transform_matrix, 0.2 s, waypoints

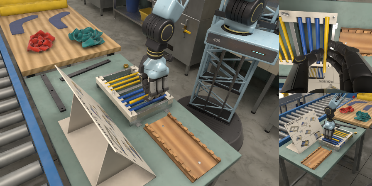R 649 -149 876, 0 -1 -100, 33 94 -1, 7, tips 0 -16 176, 30 14 178, 0 15 177, -30 14 178. Base. Camera 1230 182 1415, -65 -43 -63, -59 81 5
matrix: -0.943 0.332 0.001 0.649 0.332 0.943 -0.013 -0.149 -0.005 -0.012 -1.000 0.876; gripper: 0.007; thumb: 0.000 -0.016 0.176; index: 0.030 0.014 0.178; middle: 0.000 0.015 0.177; ring: -0.030 0.014 0.178
base: 0.000 0.000 0.000

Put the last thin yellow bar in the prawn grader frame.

matrix: -0.943 0.333 -0.006 0.631 0.333 0.942 -0.035 -0.202 -0.006 -0.035 -0.999 0.876; gripper: 0.000; thumb: 0.000 -0.007 0.172; index: 0.030 0.009 0.176; middle: 0.000 0.011 0.176; ring: -0.030 0.009 0.176
